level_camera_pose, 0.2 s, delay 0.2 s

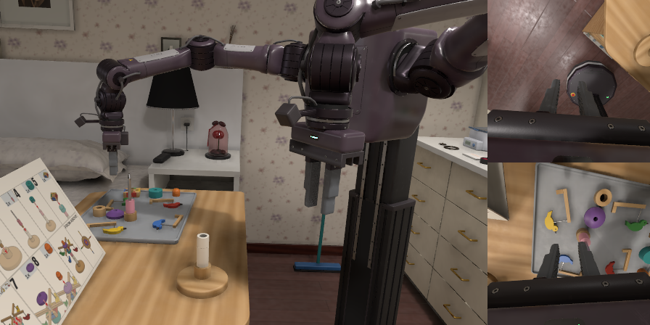R -376 331 1127, 0 100 0, -25 0 97, 28. L 129 211 581, 0 100 0, -56 0 83, 26. Base. Camera 520, 1 25 97, 100 -4 0
R406583532500600500475500597028 L532553395500600500444500583026 B500500500

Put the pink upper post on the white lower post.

R406583531500600500475500597028 B494532441
